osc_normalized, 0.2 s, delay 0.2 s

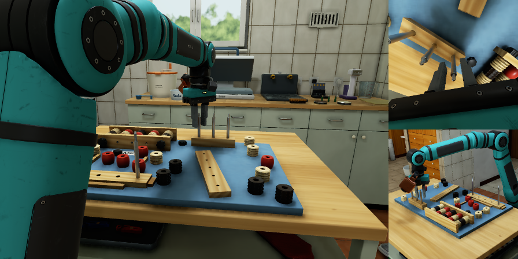R 783 -189 978, 0 0 -100, -67 74 0, 28. Camera -37 -218 1180, 96 6 -26, 6 -100 0

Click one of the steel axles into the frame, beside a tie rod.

[0.000, 0.000, 0.000, 0.000, 0.000, 0.000, 0.48]
